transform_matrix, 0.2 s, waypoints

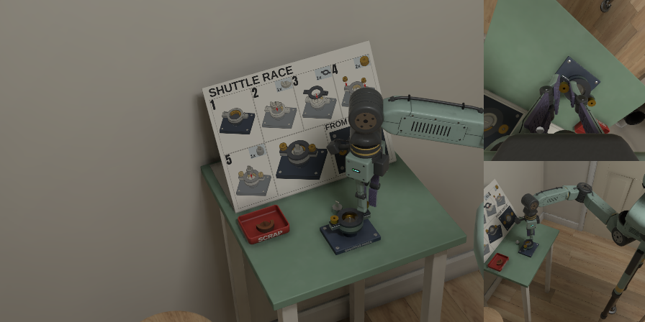R 674 252 92, 0 0 -100, -81 59 0, 15. Base. Camera -592 478 1304, 77 2 -64, -5 -99 -9
matrix: -0.589 -0.808 0.003 0.674 -0.808 0.589 0.002 0.252 -0.004 -0.001 -1.000 0.092; gripper: 0.015
base: 0.000 0.000 0.000

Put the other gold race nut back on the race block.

matrix: -0.590 -0.807 0.003 0.674 -0.807 0.590 0.002 0.252 -0.003 -0.001 -1.000 0.085; gripper: 0.008
